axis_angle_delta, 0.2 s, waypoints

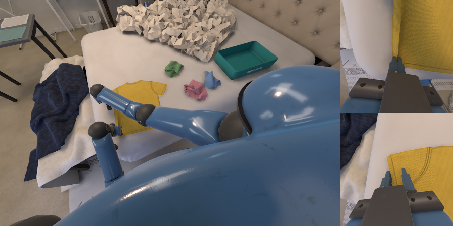R 712 165 32, 51 15 -85, 29 -96 0, 31. L 429 152 14, 25 -6 -97, -23 -97 0, 3. Base. Camera 88 -29 691, 42 -22 -88, -45 -89 0

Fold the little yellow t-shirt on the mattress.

right position: 0.8 0.7 -0.5; rotation: 0.63 -0.30 0.71 0.7
left position: 0.0 0.0 0.0; gripper: 0.3
base: 0.0 0.0 0.0
